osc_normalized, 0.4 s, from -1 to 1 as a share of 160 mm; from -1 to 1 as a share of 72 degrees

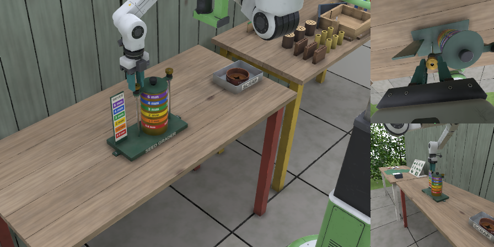R 717 239 261, 0 0 -100, 1 -100 0, 29. Base. Camera -408 1129 1201, 55 -56 -62, -71 -71 1

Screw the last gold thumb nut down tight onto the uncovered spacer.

[0.000, 0.000, 0.000, 0.000, 0.000, -0.654, 0.63, 0.000, 0.000, 0.000]
